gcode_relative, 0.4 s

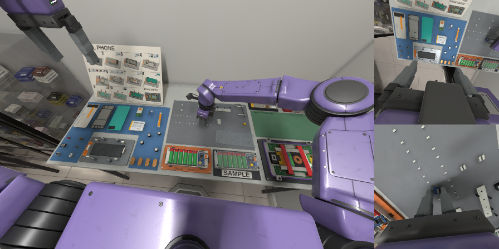R 496 -29 829, 0 0 -100, 96 -28 0, 22. L 406 347 1198, 0 0 -100, 0 -100 0, 94. Base. Head 7 58. Camera 119 9 1382, 53 7 -85, 12 -99 0

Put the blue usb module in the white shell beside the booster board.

T1 G91 G1 X-0.3 Y-0.1 Z-5.7
